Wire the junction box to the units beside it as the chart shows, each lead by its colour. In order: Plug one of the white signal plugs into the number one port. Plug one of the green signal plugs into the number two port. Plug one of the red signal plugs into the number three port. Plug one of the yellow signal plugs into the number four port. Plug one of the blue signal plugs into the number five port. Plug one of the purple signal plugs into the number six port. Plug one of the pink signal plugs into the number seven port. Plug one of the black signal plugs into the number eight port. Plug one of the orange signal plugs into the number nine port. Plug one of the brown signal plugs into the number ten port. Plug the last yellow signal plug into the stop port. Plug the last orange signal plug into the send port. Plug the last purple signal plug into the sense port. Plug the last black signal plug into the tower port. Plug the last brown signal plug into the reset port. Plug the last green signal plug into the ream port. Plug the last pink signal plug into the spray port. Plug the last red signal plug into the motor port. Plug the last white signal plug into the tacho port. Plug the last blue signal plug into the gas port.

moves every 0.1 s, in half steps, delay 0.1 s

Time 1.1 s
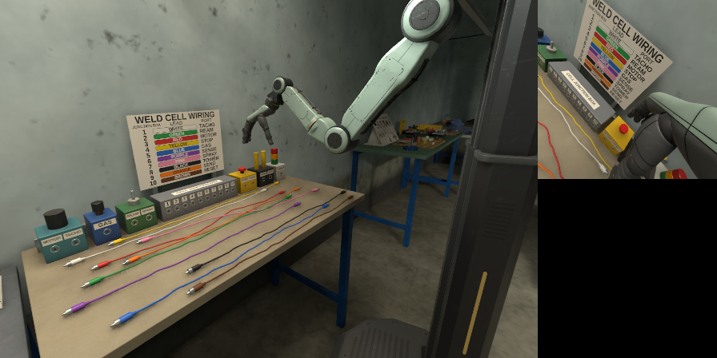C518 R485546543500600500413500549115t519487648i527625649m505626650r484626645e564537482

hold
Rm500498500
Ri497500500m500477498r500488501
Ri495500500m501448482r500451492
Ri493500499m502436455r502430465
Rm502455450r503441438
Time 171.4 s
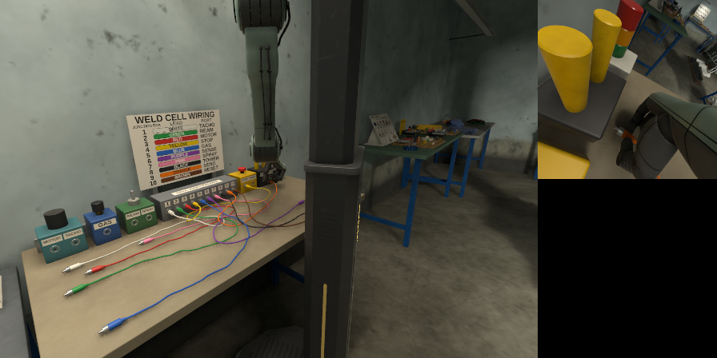C518 R498607569473595487576529558001t523541627i525568630m508554576r487552568e495541469

hold
hold
hold
R493498508503480506500
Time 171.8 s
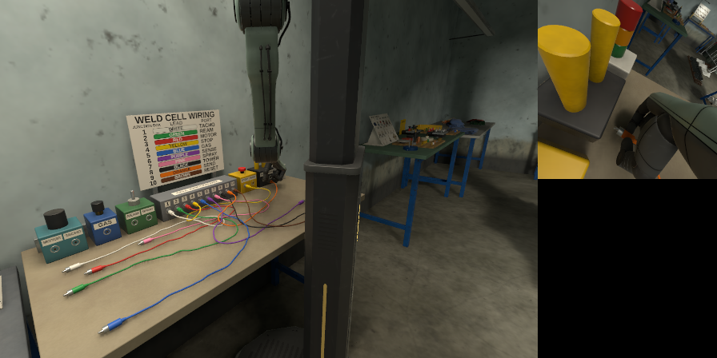C518 R498607569473595488576529557001t523541627i525568630m508554576r487552568e495541468

R488498516507462511500
R488498516507474508500
R488500514503492502500
R489500512
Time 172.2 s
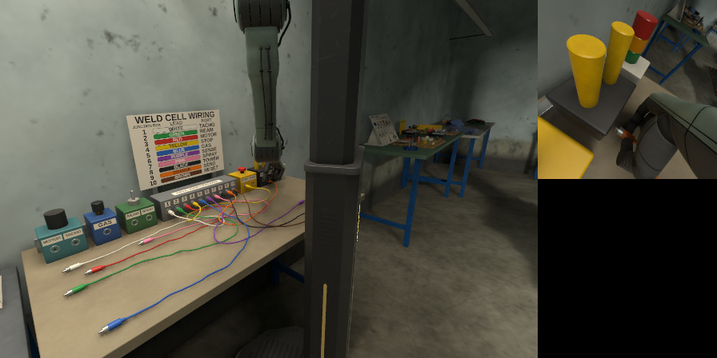C518 R496607571470594486563531571001t523541627i525568630m508554576r487552568e496541469

R490500510
R490498510
R489496512
R486498513
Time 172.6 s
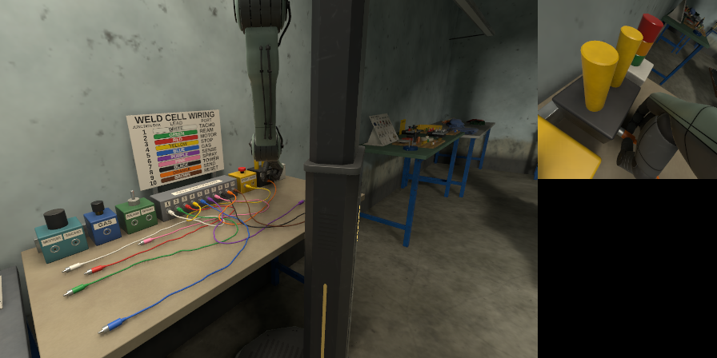C518 R494607573470594486564531571001t523541627i525569630m508554576r487552568e496540470

R485498514
R484498516
R484498516
R486498513
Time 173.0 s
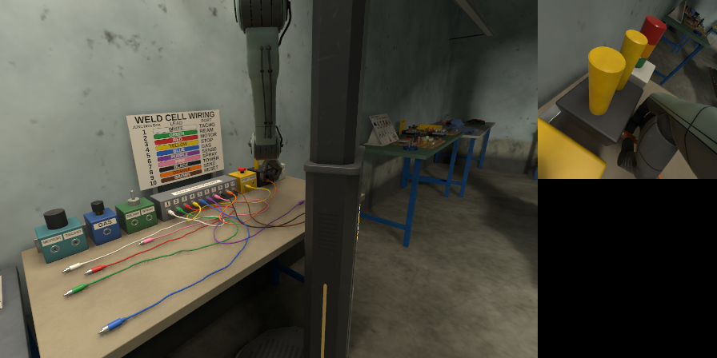C518 R493607574470594486564531571001t521541627i525569630m508554576r487552568e495540472

Rt503514494
hold
R487498511500498500500
hold
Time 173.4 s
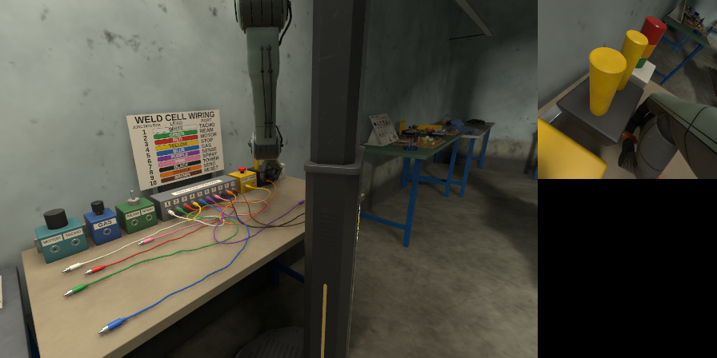C518 R493607574470594486564531571001t520542627i524569630m508554576r487552568e495539472

R490498510
R493498505
R498498499
R502498497
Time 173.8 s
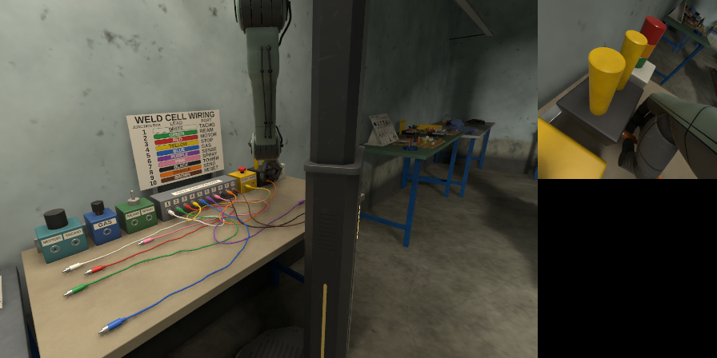C518 R493607574470594486563531571001t521542627i524569630m508554576r487552568e495540472

R503500495
hold
R503500495
hold
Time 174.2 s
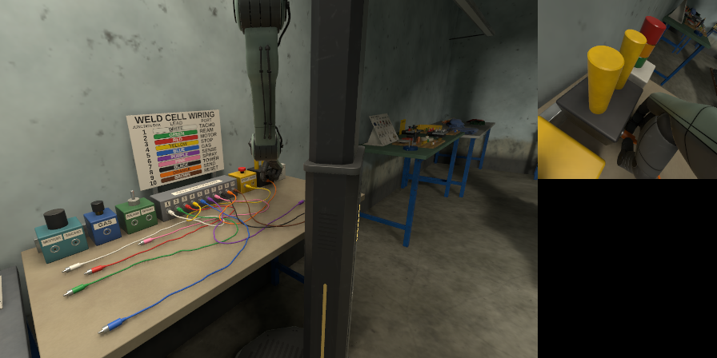C518 R493607574470594486563531571001t522542627i525569630m508554576r487552568e495540471

hold
R501500498t501510495i502489494
Rt500504498i500496498
R500500500t500499500i500500501
R498500499i500501500
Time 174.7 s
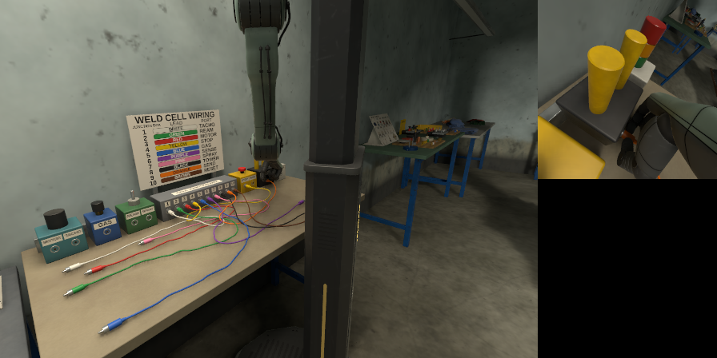C518 R493607574470594486563531571001t522541627i524569630m508554576r487552568e495540471

R498500499
R501496498t501500500i500501499
R508474493501504498500t501497500i500502499
R520454486500514496500t500493502i499508499m500499504r500499503
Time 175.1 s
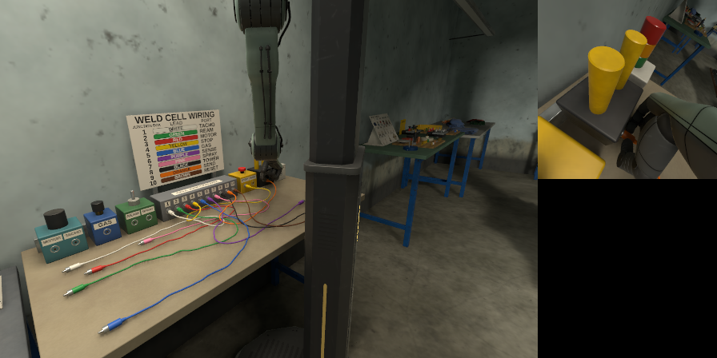C518 R493606574470594486563531571004t522540627i524571630m508554576r487552568e495540471

R535454467499532493500t500495501m500498508r500499506
R548466444500548488500i499505501m500498509r500499506
R550480429499556486500i500501501m500499508r500499506
R546492423499558486500m500500505r500498505
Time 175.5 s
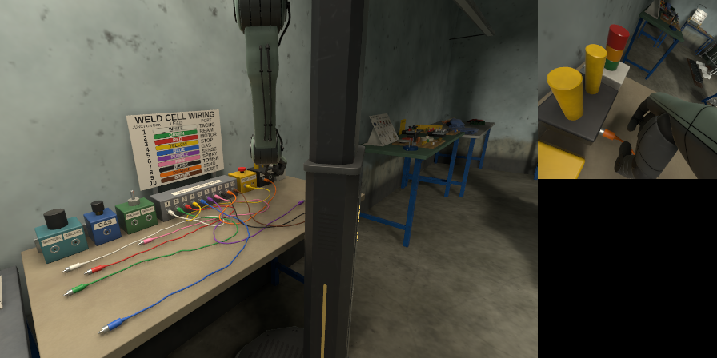C518 R501597567473596493579526555012t522534628i523579630m508552583r487551573e495543465

R543500416499560486500m500501503r500498505
R542502411499558486500m500501502
R542504406499558486500
R541506404501558487500m500500501
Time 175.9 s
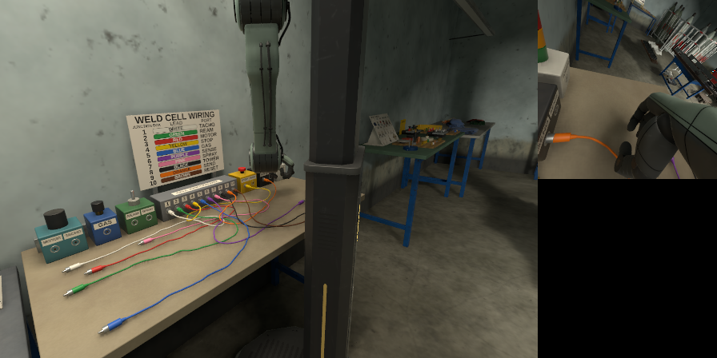C518 R511596550482598505597517515012t523534628i523579630m508553589r487548579e495546453

R540506401501558487500
R541508399500556484500
R540512398500554484500
R536518401501550487500
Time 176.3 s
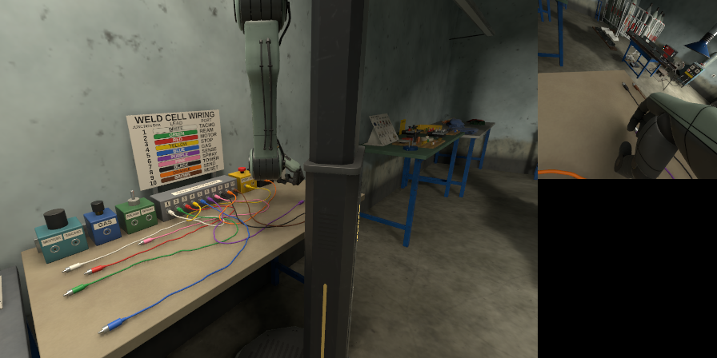C518 R521597528496599512596507472012t523534628i524579630m508553589r487548579e495548441

R527530421500534491500
R515536449499518495500
R508524474
hold
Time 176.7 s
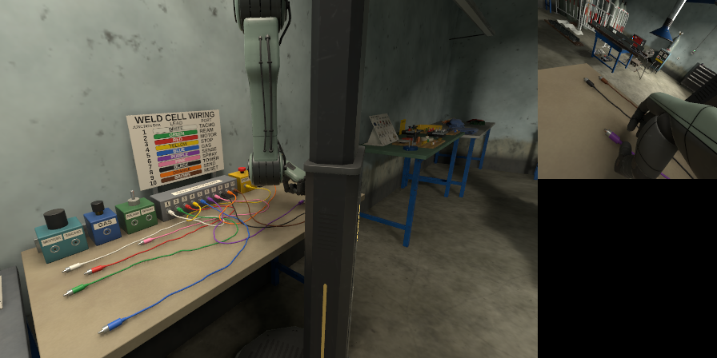C518 R528604511507599512585501448012t523534628i523579630m508553590r487548579e496549430

hold
hold
R510510510
R519520520
